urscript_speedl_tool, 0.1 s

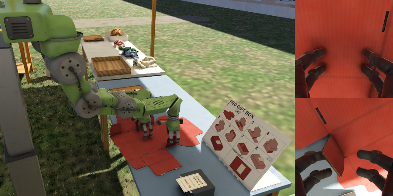R 171 792 1092, 7 98 16, -9 -15 98, 45, tips 19 -31 131, 18 30 131, -18 31 131, -18 -30 130. L 3 830 1188, 1 100 0, -49 0 87, 72, tips 18 44 146, 18 -44 147, -18 -44 147, -18 44 147. Base. Camera 848, 1 45 90, 100 -3 0

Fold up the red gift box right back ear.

speedl(in_tool([0.047, 0.084, 0.036, -0.03, 0.06, -0.23]), a=5) # right
rq_move(166) # right
set_thumb([0.000, 0.000, 0.000]) # right
set_index([0.000, 0.000, 0.000]) # right
set_middle([0.000, 0.000, 0.000]) # right
set_ring([0.000, 0.000, 0.000]) # right
speedl(in_tool([0.000, 0.000, 0.000, 0.00, 0.00, 0.00]), a=5) # left
rq_move(103) # left
set_thumb([0.000, 0.000, 0.000]) # left
set_index([0.000, 0.000, 0.000]) # left
set_middle([0.000, 0.000, 0.000]) # left
set_ring([0.000, 0.000, 0.000]) # left
set_base([0.000, 0.000, 0.00])
